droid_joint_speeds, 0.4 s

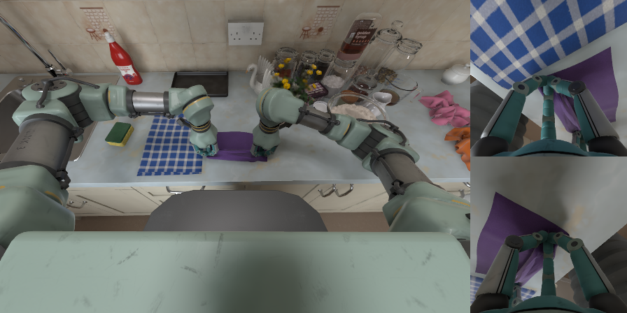R joints 58 27 -71 112 110 -129 -57, 427 -99 930, 0 0 -100, -100 0 0, 0, tips 0 -10 146, 2 2 146, -8 4 145. L joints 78 30 -98 111 -135 97 53, 432 102 928, 0 0 -100, 100 0 0, 0, tips 0 4 146, 4 -5 148, -6 -4 148. Torso joints 465. Base. Head 0 60. Camera 93 0 1484, 50 0 -87, 0 -100 0

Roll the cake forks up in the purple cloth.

[0.00, 0.00, 0.00, 0.00, 0.00, 0.00, 0.00, 1.00, 0.000, -0.047, 0.024, 0.063, 0.035, 0.043, -0.050, 0.030, 0.037, 0.00, 0.00, 0.00, 0.00, 0.00, 0.00, 0.00, 1.00, 0.000, 0.060, 0.029, 0.062, -0.036, 0.045, -0.062, -0.035, 0.043, 0.000, 0.000, 0.000, 0.000, 0.00, 0.00]
